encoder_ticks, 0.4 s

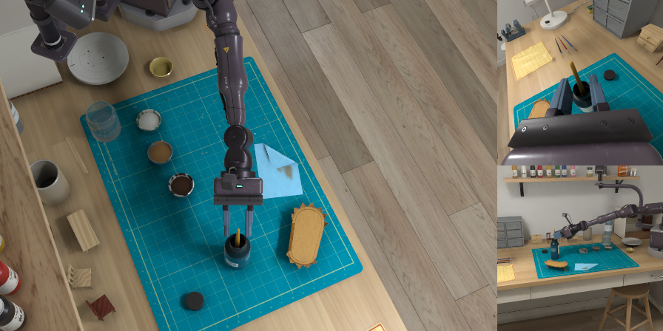R joints 34 86 -48 36 -18 7 72, 452 -588 162, 34 -86 -37, -93 -36 0, 30. Camera 572 -948 1321, -12 39 -91, 93 36 3
2438,3032,1498,2456,1848,2124,2873,30

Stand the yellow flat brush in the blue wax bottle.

2409,3015,1476,2515,1853,2097,2886,72
